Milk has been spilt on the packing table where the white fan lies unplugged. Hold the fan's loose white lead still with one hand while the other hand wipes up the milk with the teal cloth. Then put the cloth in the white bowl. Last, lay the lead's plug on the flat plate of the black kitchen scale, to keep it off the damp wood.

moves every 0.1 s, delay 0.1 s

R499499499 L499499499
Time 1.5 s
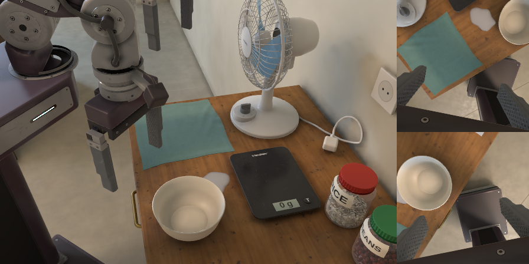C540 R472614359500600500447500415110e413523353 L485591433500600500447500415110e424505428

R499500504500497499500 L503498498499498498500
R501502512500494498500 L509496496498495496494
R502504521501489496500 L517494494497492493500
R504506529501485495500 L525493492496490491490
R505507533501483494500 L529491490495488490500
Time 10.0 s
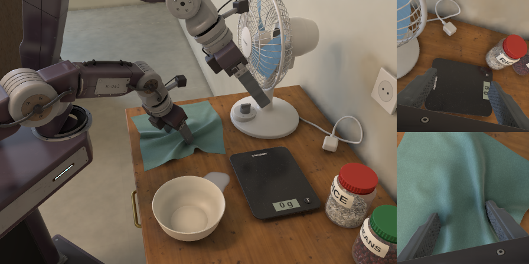C540 R486677451526591532577500436061e420601391 L534619419560580496514485402080e432549426

R496505496499500501490
R497505496499500501490
R498505497499500501490
R497505497499500501490
R497505497499500500490
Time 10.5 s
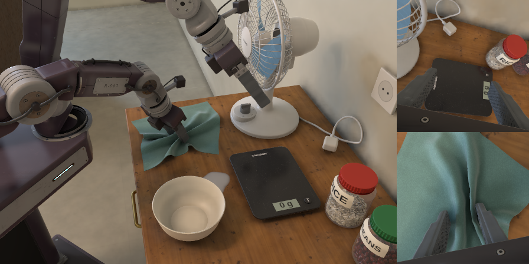C540 R485677451526591532577500436041e419599390 L534619419560580496514485402080e432549426

R497505497499500500490
R497505497499500501490
R497505496499500501490
R498505497499500501490
R498505497499500501490
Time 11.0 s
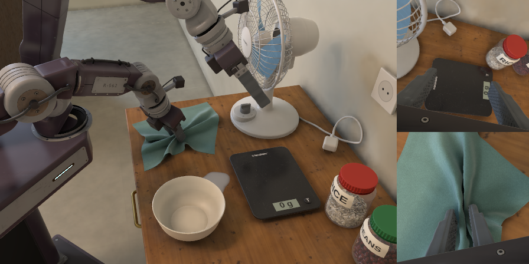C540 R485677450527591532577500436011e419598390 L534619419560580496514485402080e432549426

R498505498499500501494
R498505498500500501495
hold
hold
hold
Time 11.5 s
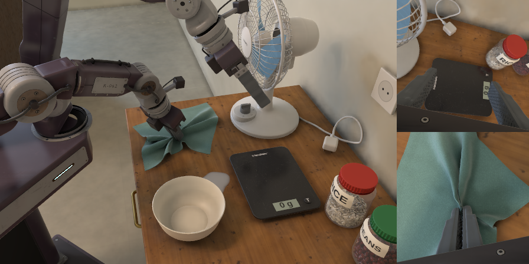C540 R485677450526591532576501436004e419598390 L534619419560580496514485402080e432549426

hold
hold
R497497495499499499500
R497488491499498499500
R497475489500498498500
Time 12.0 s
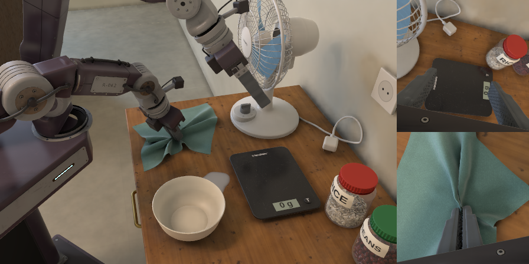C540 R485676449527591532577499436004e419596390 L535619419560580496514485402080e432549426

R496467486500498497500
R496465483499498496500
R496467480499497496500 L500500500
R495470475500497496500 L509507500500497499500
R494472470500497496500 L519516501500493498500
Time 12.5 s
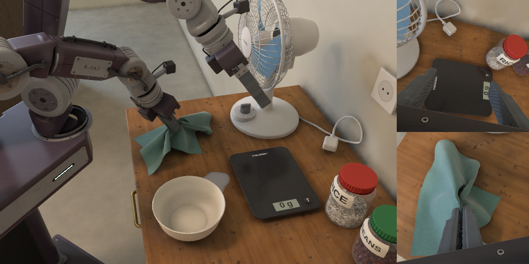C540 R483662442531589533579495439004e414580383 L535619419560580496514485402080e432549426

R494476464499497496500 L530526501500490497500
R494481459499497496500 L537532502499488496500
R493484457499497496500 L540535503499487496500
R493486457500497497500 L540535504499487495490
R493487460500498497500 L540535506498487494500
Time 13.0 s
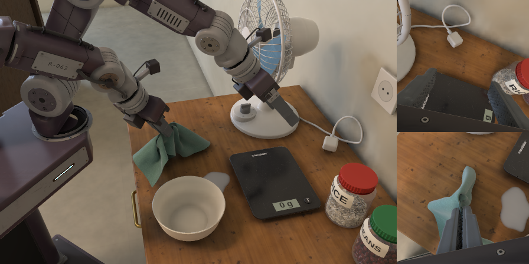C540 R480649421537586535582488444004e405564370 L553635420563577508533483407080e449556423

R494489465499498497500 L540535508498487493481
R494491473499498498500 L539533514499487493500
R496494480499499498500 L538530520500487492491
R497497489499499499500 L537527528500488491500
L535524534500489490493
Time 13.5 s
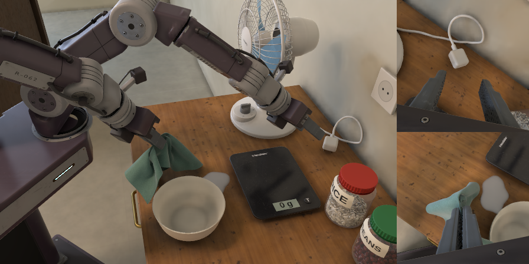C540 R477645406540584536583484447004e399557361 L574653427568570521551476417052e470573419

R499499500 L532520536501490490500
L529517534501491491500
L523513528501493492500
L517509521501495493500
L512505514501496494500
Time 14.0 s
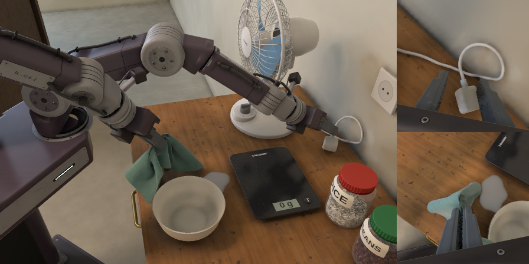C540 R477645406539585536583484447004e398556361 L589664443573561533560469426045e481593423

L508502508
L504500504500499498500
hold
hold
hold
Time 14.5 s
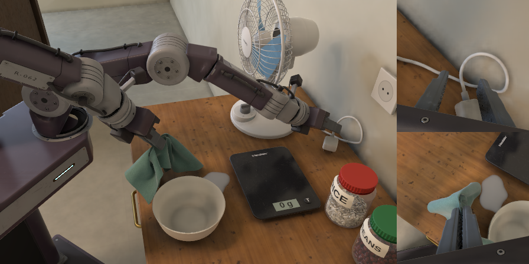C540 R477645406539585536583484447004e398556361 L592665446574558535560466428045e484599424

hold
hold
hold
hold
L502500504499499496494
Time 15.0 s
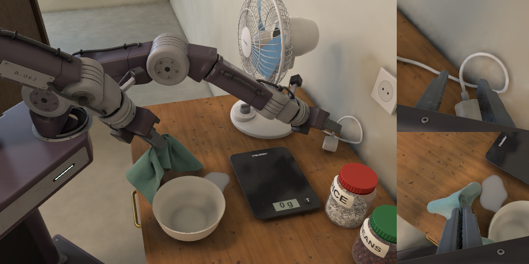C540 R477645406539585536583484447004e398556361 L592665446574557535560466428045e484599424

L506503507498499493488
L509506510497499493500
L511506511498499493500
L511506508
L509505505500500498497
